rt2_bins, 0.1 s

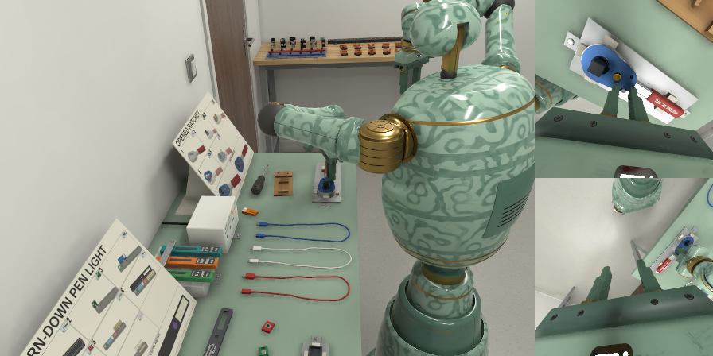R 310 -183 320, 0 0 -100, 0 100 0, 46. L 427 46 46, -2 2 -100, 91 -42 -2, 17. Base. Camera -564 984 875, 71 -48 -52, -60 -80 -8

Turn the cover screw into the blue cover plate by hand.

0 128 128 128 128 128 128 149 128 129 128 128 127 148 216 128 128 128
